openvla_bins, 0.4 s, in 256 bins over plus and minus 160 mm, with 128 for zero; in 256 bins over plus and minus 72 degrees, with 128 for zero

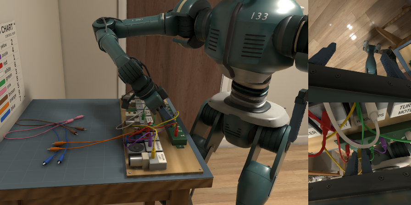R 55 56 846, 60 71 38, -15 -37 92, 10. L 297 76 433, -5 93 38, -72 -30 63, 110. Base. Camera 444, 5 -93 -37

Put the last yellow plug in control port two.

129 138 132 128 128 128 1 128 128 128 128 128 128 255 128 128 128
